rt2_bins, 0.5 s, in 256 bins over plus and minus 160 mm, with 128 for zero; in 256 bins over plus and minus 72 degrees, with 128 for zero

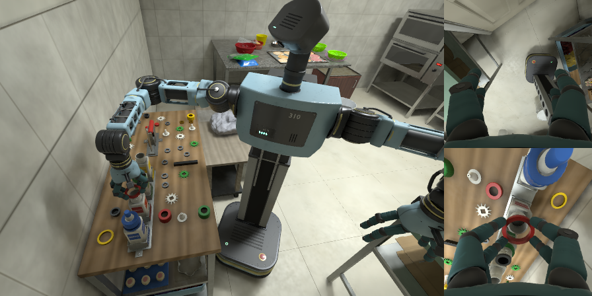R 408 -431 1031, 0 0 -100, 78 -62 0, 36, tips 19 -26 130, 19 26 130, -19 27 130, -19 -26 130. L 362 340 1140, 0 0 -100, 0 -100 0, 112, tips 19 66 131, 19 -66 131, -19 -66 131, -19 66 131. Base. Camera 724 -18 1628, -72 -22 -66, -33 94 5

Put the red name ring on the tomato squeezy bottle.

0 128 129 119 128 128 128 208 128 128 128 128 128 128 128 128 128 128 128 128 128 128 128 128 128 128 0 128 128 128 128 128 128 128 128 128 128 128 128 128 128 128
